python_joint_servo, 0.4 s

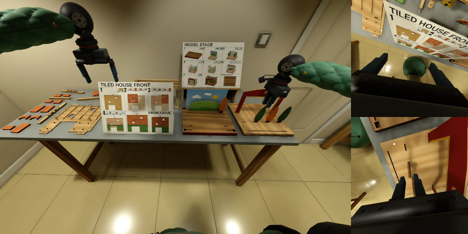R joints 106 82 -101 110 -87 93 -55, 643 -572 142, 0 0 -100, 99 -12 0, 22. L joints 114 56 -96 112 -72 98 -123, 687 274 299, 0 0 -100, 0 -100 0, 110. Torso joints 553. Base. Camera 144 -10 517, 75 -7 -65, -9 -100 0
right.servo_j([1.848, 1.434, -1.764, 1.928, -1.512, 1.627, -0.959])
right.gripper.move(0.022)
left.servo_j([1.997, 0.972, -1.682, 1.953, -1.263, 1.703, -2.152])
left.gripper.move(0.110)
torso.move(0.553)
base.move(0.000, 0.000, 0.000)

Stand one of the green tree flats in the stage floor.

right.servo_j([1.856, 1.434, -1.848, 1.936, -1.544, 1.560, -0.963])
left.servo_j([1.996, 0.973, -1.682, 1.954, -1.264, 1.702, -2.152])
